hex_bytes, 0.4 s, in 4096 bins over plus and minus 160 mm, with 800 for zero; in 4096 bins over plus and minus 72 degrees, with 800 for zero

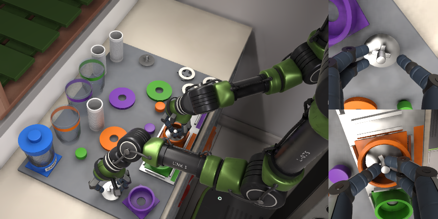R 127 1061 701, 0 100 0, 87 0 -49, 3, tips 0 -11 145, 12 10 146, -12 9 147. L -73 1070 490, 0 100 0, -96 0 -28, 41, tips 0 29 146, 12 -29 147, -12 -29 147. Base. Camera 1918, 7 80 60, 100 -9 0

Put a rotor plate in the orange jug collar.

8017FD808800800800FFF800800800800800800800800800800800800800800800D8F8007A37ED8008577F280084F7F2800800800
